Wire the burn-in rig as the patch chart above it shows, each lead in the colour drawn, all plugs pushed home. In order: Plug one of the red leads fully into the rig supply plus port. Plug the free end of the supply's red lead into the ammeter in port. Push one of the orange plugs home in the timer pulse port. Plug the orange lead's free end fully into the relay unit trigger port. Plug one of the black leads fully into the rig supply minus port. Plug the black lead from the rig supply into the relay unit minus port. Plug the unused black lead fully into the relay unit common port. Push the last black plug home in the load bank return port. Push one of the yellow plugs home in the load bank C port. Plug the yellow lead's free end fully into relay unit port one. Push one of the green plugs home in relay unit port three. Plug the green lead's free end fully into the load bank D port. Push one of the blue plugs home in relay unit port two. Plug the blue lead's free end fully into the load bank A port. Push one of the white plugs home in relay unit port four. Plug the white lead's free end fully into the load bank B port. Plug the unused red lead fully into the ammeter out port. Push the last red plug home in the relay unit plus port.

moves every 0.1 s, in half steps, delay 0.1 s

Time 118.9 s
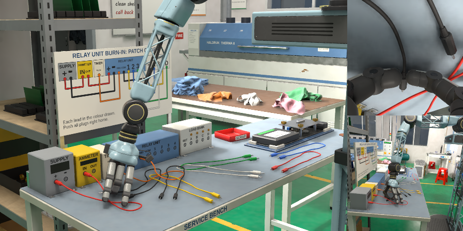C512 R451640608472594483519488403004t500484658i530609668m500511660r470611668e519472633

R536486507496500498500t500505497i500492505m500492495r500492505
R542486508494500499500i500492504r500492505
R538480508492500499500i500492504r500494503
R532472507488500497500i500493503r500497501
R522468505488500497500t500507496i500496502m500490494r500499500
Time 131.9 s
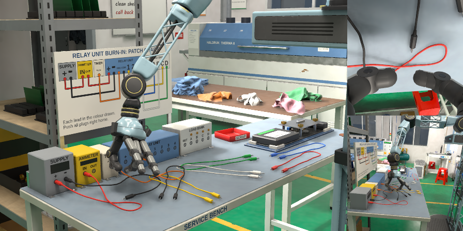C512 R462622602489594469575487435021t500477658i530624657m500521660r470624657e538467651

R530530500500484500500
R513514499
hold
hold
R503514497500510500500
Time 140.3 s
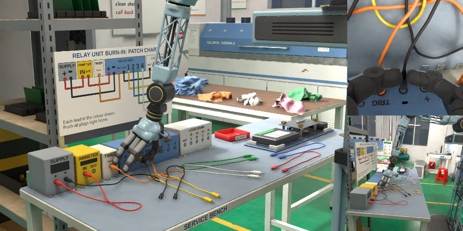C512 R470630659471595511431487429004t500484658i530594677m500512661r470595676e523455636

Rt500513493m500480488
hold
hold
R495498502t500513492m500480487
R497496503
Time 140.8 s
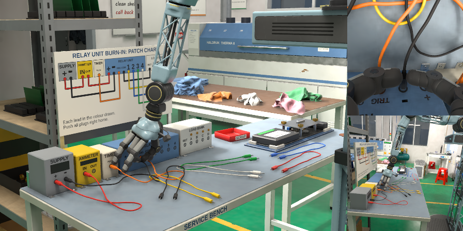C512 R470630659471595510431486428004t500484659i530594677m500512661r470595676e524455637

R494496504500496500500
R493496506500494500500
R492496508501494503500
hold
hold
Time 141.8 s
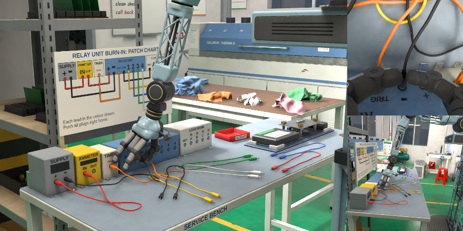C512 R469629659469595508434484427004t500484659i530594677m500511661r470595676e527455640

R503496499t500499500m500502500
Rt500496499i500515492m500505499r500515492
R499494497t500495499i500517491m500507499r500517491
R501490498i500517490r500519488
R501476498t500498500i500514490m500503500r500516489
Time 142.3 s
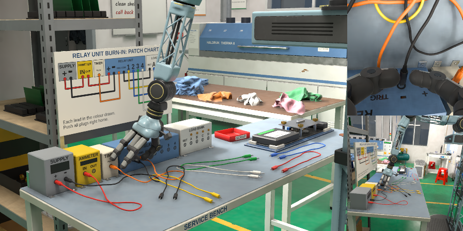C512 R469628659468595507434483427014t500480658i530608670m500517660r470608669e529455642

R507466494i500512491r500513490
R519450482i500510492
R533444464502498501500i500506495r500503497
R546436450512498503500r500504496e473418447
R555438444519498502500e450418415
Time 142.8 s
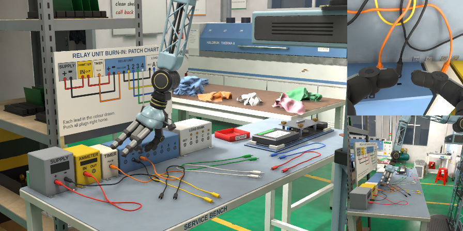C512 R474617654467594508435483426017t500479658i530624658m500519660r470621661e529444640

R547450453520498500500i500501499e453436418
R531468470513500499500r500503497e469462442
R516488489e482484470
R505496498e492494488
Ri500502498r500503497e497500497
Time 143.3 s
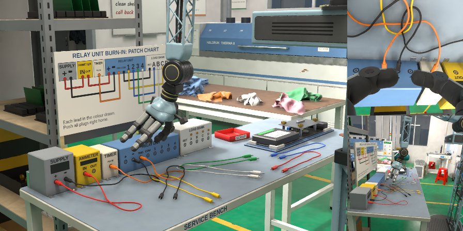C512 R483608646466592518435491424017t500479658i530623658m500519660r470620661e521430625

hold
Rr500503497
Rt500498503m500503503r500503497
Rt500483514m500518513r500503497
Rt500459521m500544520r500506495
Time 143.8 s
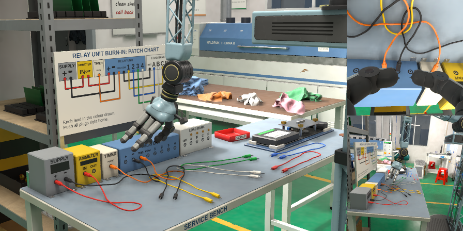C512 R483608646466592518435491424020t500477660i530623659m500521662r470618663e521430625

Rt500442516m500558515r500507494
Rt500448506m500551504r500508493
Rt500465497m500531497r500504496
Rt500482496m500513497
Rt500492497
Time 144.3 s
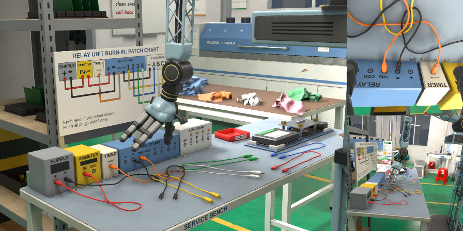C512 R483608646466592518435491424152t500412678i530623659m500588679r470624658e521430625

hold
R497492503t500502499i500502498m500497499
R490482509t500506500m500493500
R473492527t500509500m500491500
R448522554t500510500m500491500
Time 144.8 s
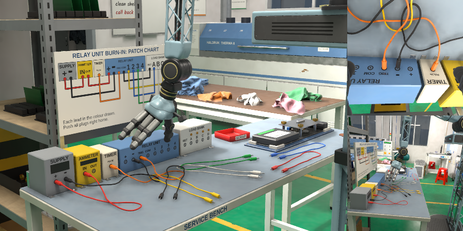C512 R481606647466592518435491424148t500413676i530622659m500584678r470625657e521429625

R440548563t500510499m500490499
R451554551t500508499m500490499
R472544529t500507500m500490500
R485526513t500506500m500490500
R493512506t500506500m500489500
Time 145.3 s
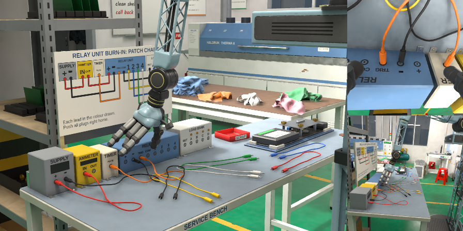C512 R470616659467593518435491424120t500426676i530622659m500569678r470625657e521441630

Rt500507499m500489500
R500500500t500508499m500489500
Rt500508500m500489500
Rt500508500m500488500
Rt500509500m500488500
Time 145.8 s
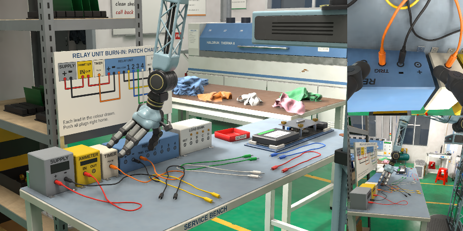C512 R469617659466592518435491424093t500436676i530622659m500552678r470625657e520443630

Rt500509500m500488500
Rt500510500m500488500
Rt500509500m500488500
Rt500510500m500489500
Rt500510500m500489500
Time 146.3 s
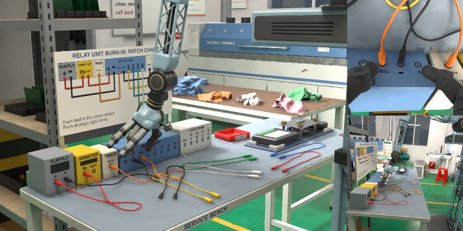C512 R469617659466592518435491424062t500449676i530622659m500534678r470625657e520443630

Rt500511500m500489500
Rt500512500m500489500
Rt500512500m500495500
Rt500512500m500496500
Rt500512500
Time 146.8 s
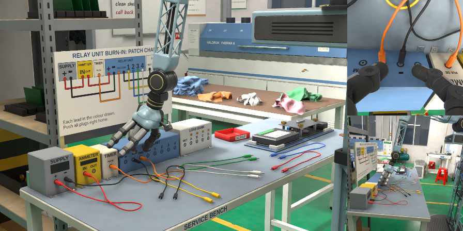C512 R469617659466592518435491424032t500464676i530622659m500520678r470625657e520443630

Rt500512500m500498500
Rt500502499m500497499
Rt500506498i500500499m500488496r500496504
Rt500503500i500503497m500500501r500500501
Ri500503497m500503501
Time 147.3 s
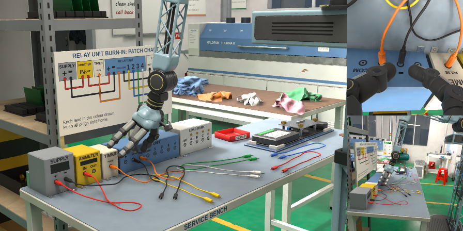C512 R469617659466592518435491424013t500475675i530620661m500512676r470624658e520443630

Rt500503501r500501499
Rt500502499m500497498
Rt500507497i500500499m500487495r500497502
Rt500501500i500504496m500501500r500501498
Rt500503500i500504497m500498500r500501499
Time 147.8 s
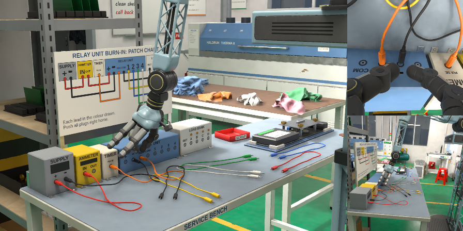C512 R469617659466592518435491424005t500481674i530618663m500510675r470620661e520443630

Rt500499502i500509492m500508503r500503497
R500502500t500499501i500505496
R503506499i500502498
R503514497r500507494
R504522495i500501499
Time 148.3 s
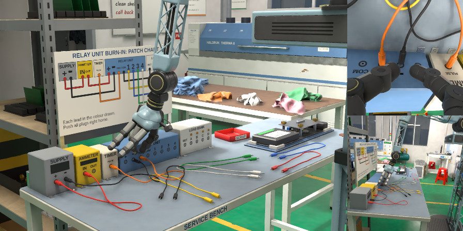C512 R470618659466592518435491424013t500480676i530623658m500517678r470617664e520443630

R504530495i500503497
R503534497r500504496
R503532499r500502498
R501526498r500502498
R500520500r500504496
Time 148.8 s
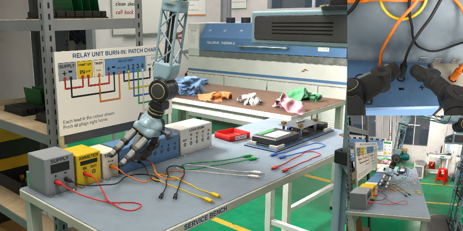C512 R470626658467593518435491424014t500480676i530622659m500517678r470622659e519450630

R497512503
R499508502
hold
hold
Rt500503500i500503498m500497500r500502498
Rt500505500m500495500
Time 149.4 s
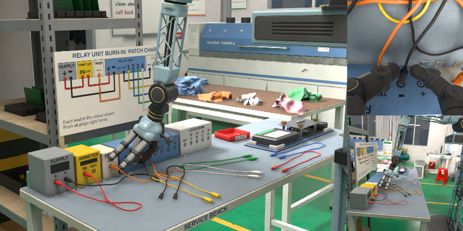C512 R470628659466592518435491424014t500480676i530622659m500517678r470622659e518453630

hold
Rt500499500m500495500r500503497
Rt500509496i500498502m500486494r500502498
Rt500519491i500493506m500472485r500499501
Rt500527486m500463477r500495504
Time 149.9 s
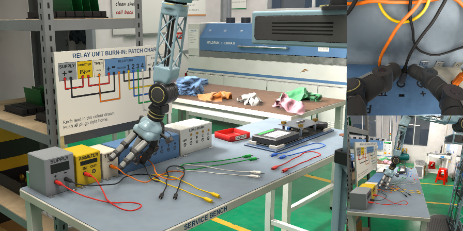C512 R470628659466592518435491424007t500482676i530624657m500513678r470621661e518453630

Ri500492506r500493506
Rt500524489i500492506m500466480r500492506
Rt500519492i500492506m500472485r500492505
Rt500521490i500492505m500468482
R501498503t500524488i500492505m500464479
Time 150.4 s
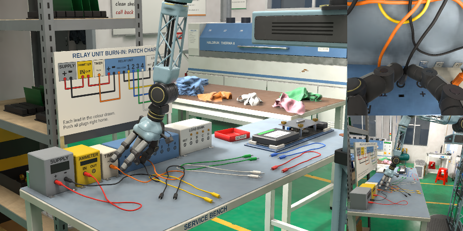C512 R470628658466592518435491424004t500485675i530612667m500512677r470609670e518453631

R500498504t500525487i500492505m500463477r500503498
R497498507i500492505
R495498511t500525487i500493504
R492498514
R489498515
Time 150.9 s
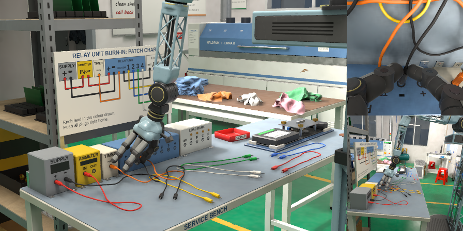C512 R470628659467593518435491424004t500485675i530600674m500512677r470604673e519453631

R488498517
R487498519
hold
hold
hold
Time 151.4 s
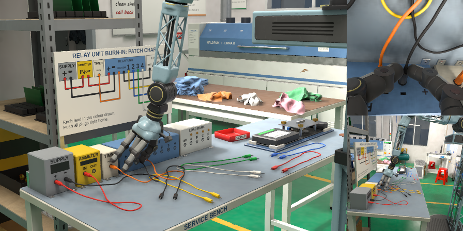C512 R469628660467593517436491424004t500485675i530598675m500512677r470605673e519453632

hold
hold
hold
R498498505t500513495i500499500m500479491r500502499
R502498501t500501500i500499500m500499500r500501500
R502498501t500499500i500501500m500501500
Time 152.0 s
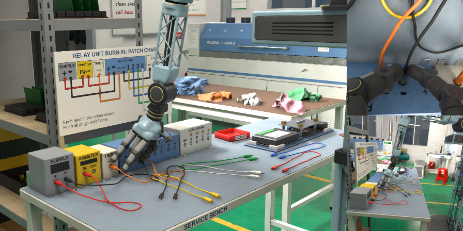C512 R469628660467593518436491424005t500485675i530597675m500513678r470605672e519453632

Ri500501500r500499500
Rt500499499m500499499
Rt500498500i500501499m500500499r500502499
R500496500t500497500m500501499
R503488497
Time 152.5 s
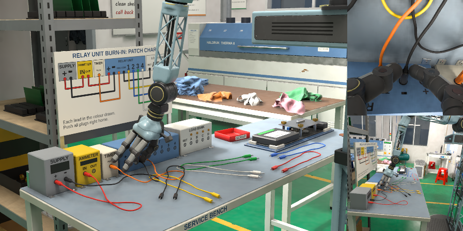C512 R469628660466592518435491424009t500483675i530599675m500516678r470601675e519453631

R508476492t500497500
R514466484t500499500i500505497r500506496
R525452472i500514491m500501501r500508495
R538442458t500500501i500518489r500514490
R548434451i500517488m500501501r500510493
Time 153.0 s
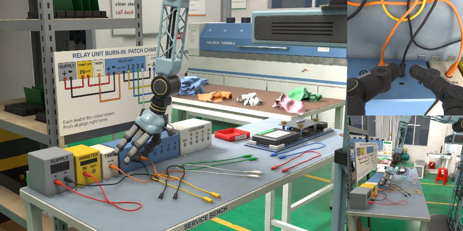C512 R473620656466592518435491424013t500481675i530608669m500517678r470609670e519446630

R549436447i500511491r500507495
R540450459r500506495e511442485
R525468472i500508493r500506495e510464493
R512486488t500499500e505484498
Ri500505496r500505496e501494498
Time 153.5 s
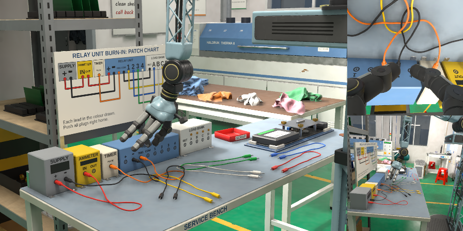C512 R483607646466592518435491424013t500481676i530621660m500517678r470621660e521430625

Ri500502498
hold
Rr500502498
Rt500497501m500504501
Rt500480506m500521505r500503497
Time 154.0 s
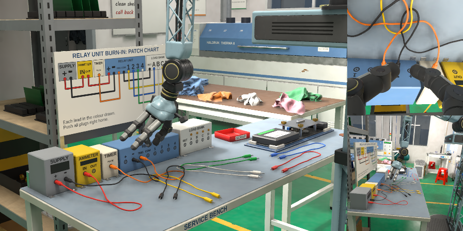C512 R483607646466592518435491424014t500480676i530625657m500517678r470623659e521429625

Rt500458508m500546506
Rt500439501m500562500
Rt500446495m500552494
hold
Rt500482494
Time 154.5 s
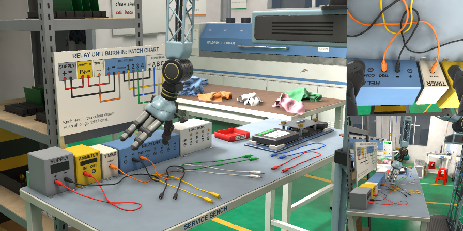C512 R483607646466592518435491424141t500419680i530625657m500584681r470622659e521429625

hold
hold
R503492488500490500500t500501499m500497500r500502498
R507490475500478500500t500505499m500493500
R510500458499458502500t500509499m500490500
